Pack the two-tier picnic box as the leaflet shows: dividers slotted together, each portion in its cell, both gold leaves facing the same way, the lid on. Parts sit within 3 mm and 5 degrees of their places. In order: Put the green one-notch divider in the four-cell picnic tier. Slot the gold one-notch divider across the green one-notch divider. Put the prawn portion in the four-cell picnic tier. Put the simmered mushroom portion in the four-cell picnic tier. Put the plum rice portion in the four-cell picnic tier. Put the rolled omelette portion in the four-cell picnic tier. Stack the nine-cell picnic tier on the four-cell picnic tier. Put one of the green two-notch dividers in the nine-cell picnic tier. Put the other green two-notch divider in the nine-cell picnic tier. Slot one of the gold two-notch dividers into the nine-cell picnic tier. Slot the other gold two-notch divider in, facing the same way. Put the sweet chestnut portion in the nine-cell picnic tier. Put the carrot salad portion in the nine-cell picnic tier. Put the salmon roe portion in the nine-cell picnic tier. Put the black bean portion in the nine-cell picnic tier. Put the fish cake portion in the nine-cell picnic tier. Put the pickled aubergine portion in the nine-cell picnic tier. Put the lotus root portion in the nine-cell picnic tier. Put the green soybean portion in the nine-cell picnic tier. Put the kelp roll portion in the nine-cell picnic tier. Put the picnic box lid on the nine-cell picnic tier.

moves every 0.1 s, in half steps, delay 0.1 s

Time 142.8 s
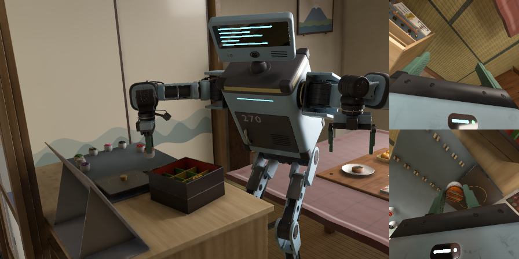C516 R451620615500600500499500400043e444574689 L624611553500600500593500463110e690577585

R538482399
R538488399498496501500
R536494400
R532498405498498499500
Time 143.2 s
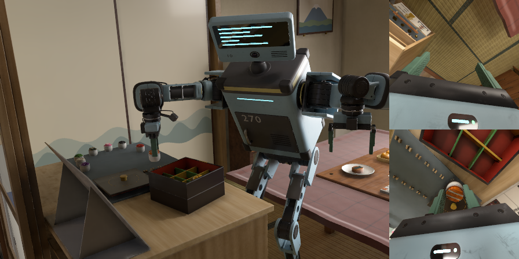C516 R458617596500600500502500400043e451573672 L624611553500600500593500463110e690577585

R530500415500498500500
R521500439
R513500462
R505500483
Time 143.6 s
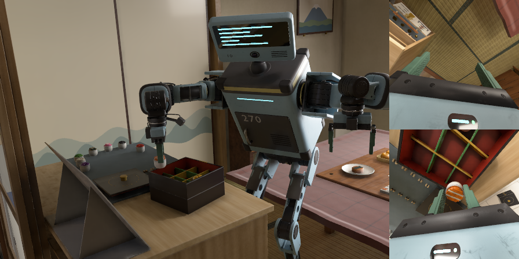C516 R465617577500600501503501400043e465572653 L624611553500600500593500463110e690577585

hold
hold
hold
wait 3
R498512499500498500500
